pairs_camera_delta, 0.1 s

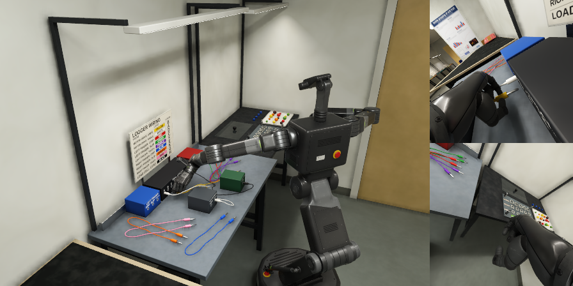R 591 -45 2312, 0 90 43, -67 -32 67, 16, tips 17 25 106, 17 69 108, 6 43 74, -10 40 66, -22 39 60. L -223 294 1956, -29 94 20, 40 -7 92, 0, tips 18 -36 106, 19 -57 108, 7 -45 63, -10 -43 55, -22 -42 51. Base. Camera 1947, -1 -90 -43

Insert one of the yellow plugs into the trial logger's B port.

R: position x=+0 y=+0 z=+0 grip=-1 thumb thumb_x=+0 thumb_y=+0 thumb_z=+0 middle middle_x=+0 middle_y=+0 middle_z=+0 little little_x=+0 little_y=+0 little_z=+0 | L: position x=-3 y=-1 z=+1 rotation rx=+0.0 ry=-0.4 rz=+0.9 grip=-1 thumb thumb_x=+3 thumb_y=-23 thumb_z=-15 index index_x=+5 index_y=+22 index_z=-16 middle middle_x=+0 middle_y=+0 middle_z=+0 ring ring_x=+0 ring_y=+0 ring_z=+0 little little_x=+1 little_y=+1 little_z=+1 | base forward=+0 left=+0 turn_left=+0.0
